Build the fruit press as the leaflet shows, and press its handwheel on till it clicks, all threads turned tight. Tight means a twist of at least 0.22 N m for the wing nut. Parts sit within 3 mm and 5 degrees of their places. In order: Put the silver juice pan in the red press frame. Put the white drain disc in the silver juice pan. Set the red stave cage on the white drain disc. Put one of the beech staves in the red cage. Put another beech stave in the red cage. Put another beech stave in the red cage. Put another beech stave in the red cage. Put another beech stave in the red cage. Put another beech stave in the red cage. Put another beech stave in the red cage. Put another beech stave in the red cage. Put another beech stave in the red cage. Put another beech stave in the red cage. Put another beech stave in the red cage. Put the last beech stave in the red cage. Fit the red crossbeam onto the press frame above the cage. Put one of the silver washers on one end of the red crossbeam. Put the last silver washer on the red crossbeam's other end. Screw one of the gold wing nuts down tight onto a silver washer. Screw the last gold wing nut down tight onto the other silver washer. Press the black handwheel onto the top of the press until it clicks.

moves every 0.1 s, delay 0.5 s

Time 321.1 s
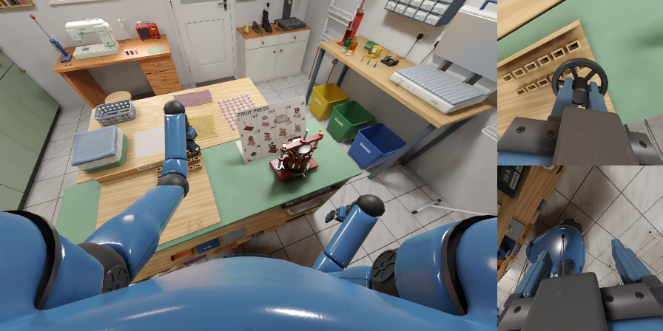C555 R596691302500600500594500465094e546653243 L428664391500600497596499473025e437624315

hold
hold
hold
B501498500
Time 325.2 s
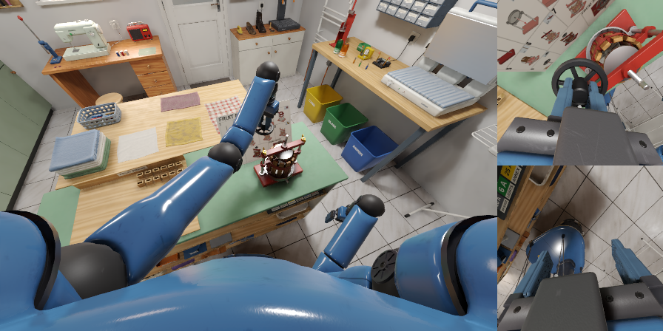C555 R596691302500600500594500465094e546653243 L519627391503600501583498444025e481595324

L507503494
L501501498500500501500
L499500500
hold
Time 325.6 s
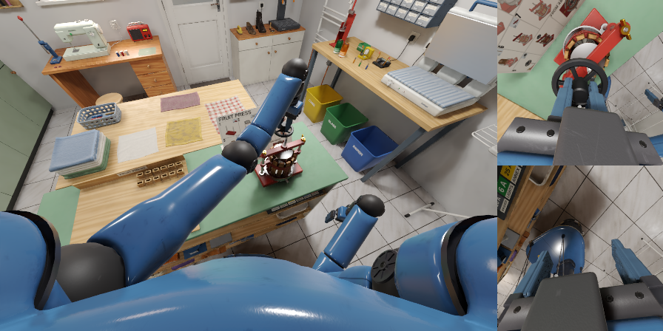C555 R596691302500600500594500465094e545653244 L535625383502600501580499440025e490591320

hold
hold
hold
L502503500
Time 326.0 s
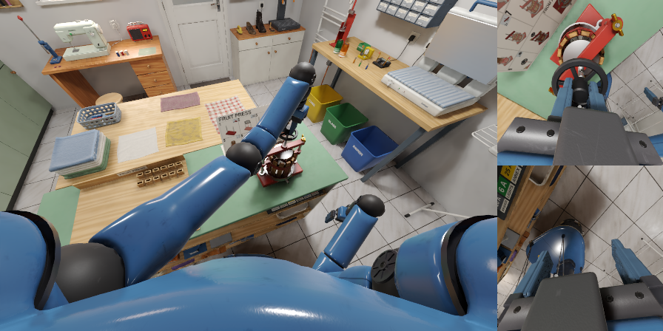C555 R596691302500600500594500465094e546653243 L537626381500600500580500440025e492591319

L503506501
L502507500
L501506500
L500505500
L500504500
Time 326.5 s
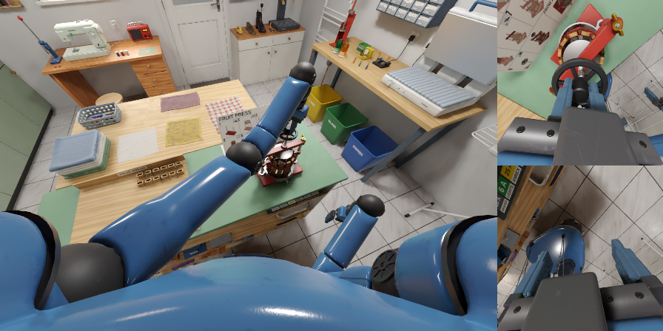C555 R596691302500600500594500465094e546653243 L537626381500600500580500440025e492590319

L500505500
L500507499
L500509499
L500509500
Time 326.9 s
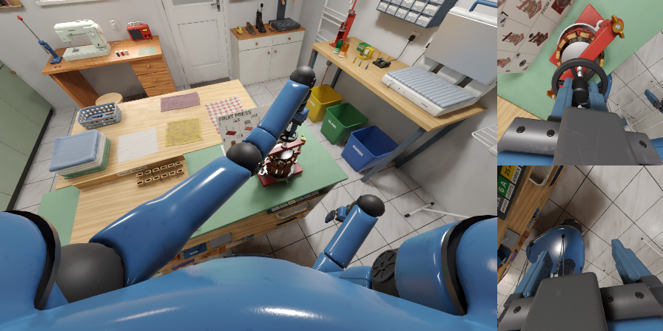C555 R596691302500600500594500465094e546653243 L538629381500600500580500439025e492591319

L500507500
hold
hold
L500511500
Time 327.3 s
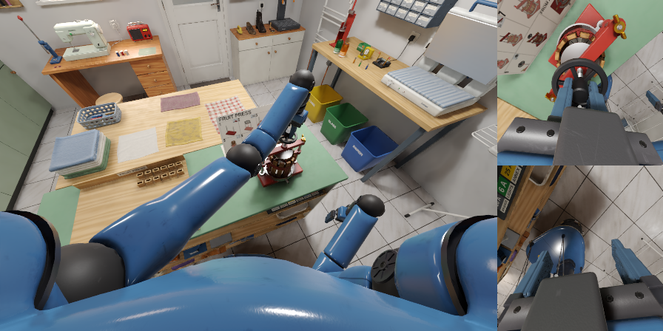C555 R596691302500600500594500465094e546653243 L538632381500600500580500439025e492592318

L500515500
L500518500
L500521500
L500523500
L500524500
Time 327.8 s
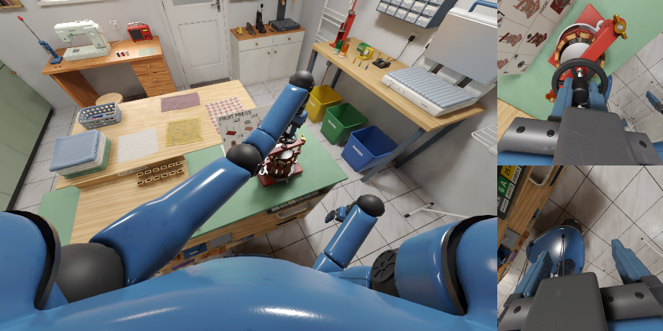C555 R596691302500600500594500465094e546653244 L538632382500600500580500440025e492592319

hold
hold
L500518499
L500512499
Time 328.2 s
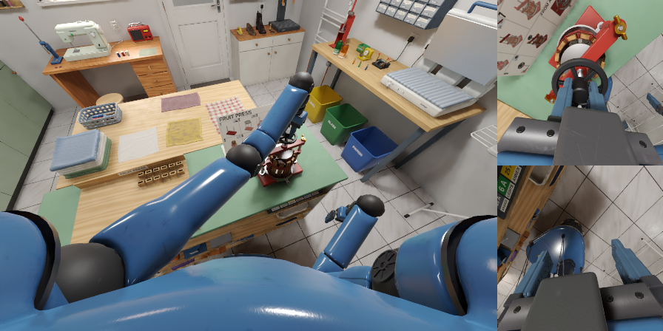C555 R596691303500600500594500465094e546653245 L538632383501600502580500440025e493592320

L500507499
L500502499498500501500
L500499499
L500498499
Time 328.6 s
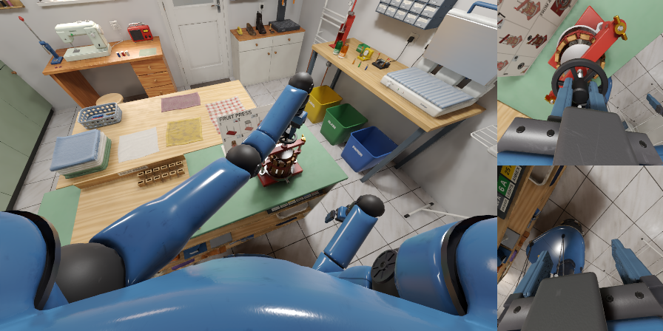C555 R596691303500600500594500465094e546653245 L538632383501600502580500440025e492593320

hold
hold
hold
hold
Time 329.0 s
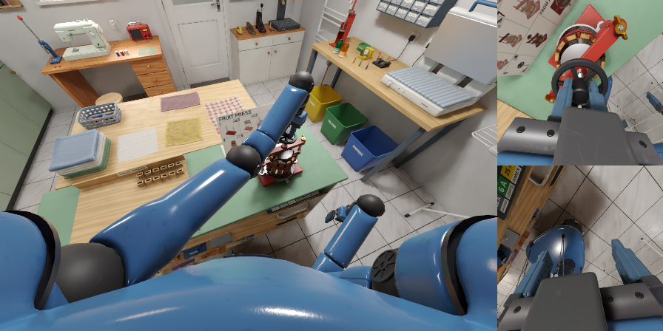C555 R596691302500600500594500465094e546653243 L538632381500600501580500440025e492593318

L500500499499500500517
hold
hold
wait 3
L500498500
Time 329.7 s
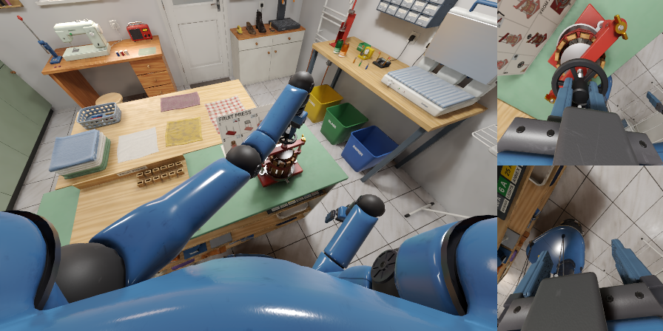C555 R596691302500600500594500465094e546653243 L538632381500600500580500440025e492593318

L500490500
L500481500501500499500
L500479500507500495503
L499482499512500491515
L495489493514500490500
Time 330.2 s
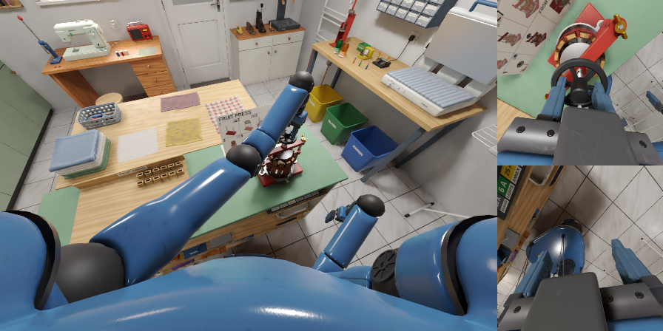C555 R596691302500600500594500465094e546653243 L538632381500600500580500440042e492592318

L489495486514500490500
L486500481514500490500
L485501479514500490514
L480501472513500491500
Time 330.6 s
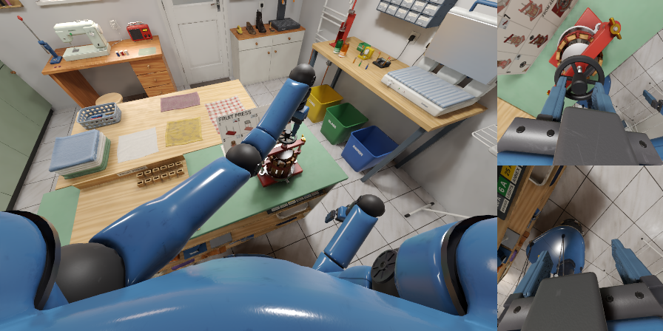C555 R596691302500600500594500465094e545653243 L538625381505600507580500440042e490598316

L474501463513500491500
L471501459513500491500
L471500459511500492500
L476500467509500494500
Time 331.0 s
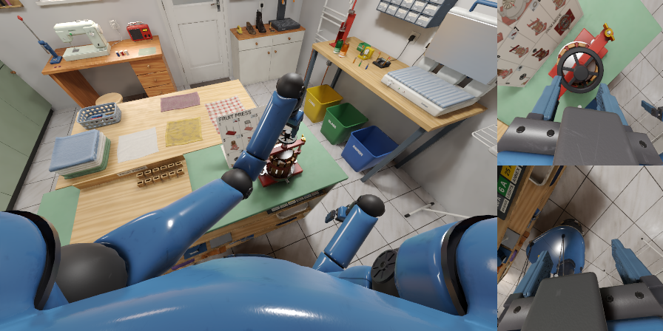C555 R596691302500600500594500465094e546653243 L533622375521594528580500440064e483619306

L483500477506500496500
L491501488503500498500
L498501496
hold
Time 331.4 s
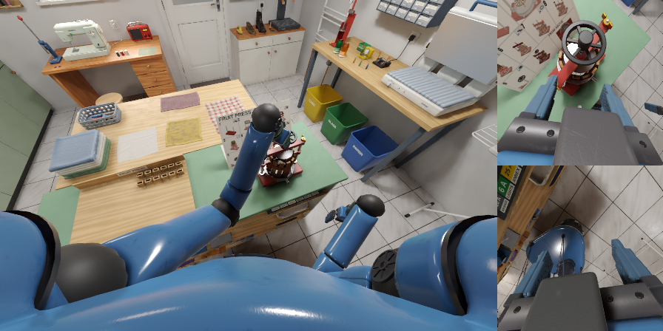C555 R596691302500600500594500465094e546653243 L522623359533582546580501440069e471638290

hold
hold
hold
hold
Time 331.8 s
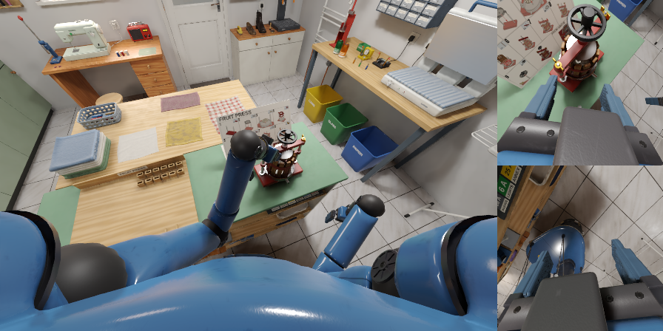C555 R596691302500600500594500465094e546653244 L516622351538576552580502440069e466643283

hold
hold
hold
hold
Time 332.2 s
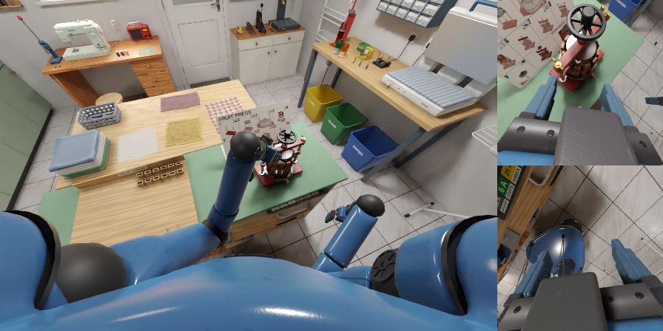C555 R596691302500600500594500465094e546653243 L516622351538577552580502440069e466643283

hold
hold
hold
hold
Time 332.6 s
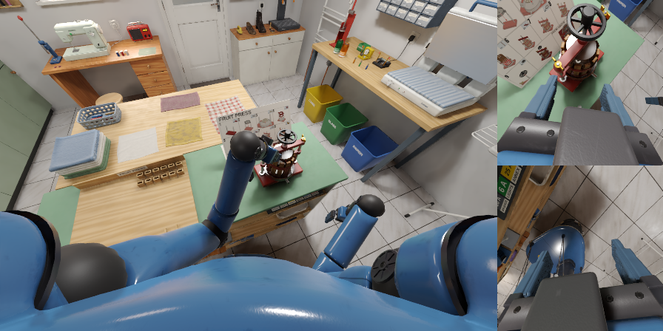C555 R596691302500600500594500465094e546653243 L516623351538577552580502440069e466643283

hold
hold
hold
hold
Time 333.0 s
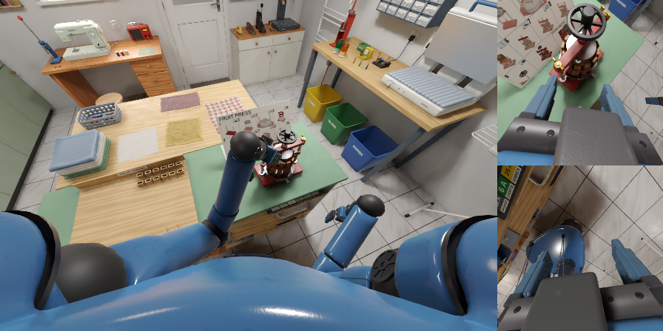C555 R596691302500600500594500465094e546653243 L516622351538577552580502440069e466643283

done
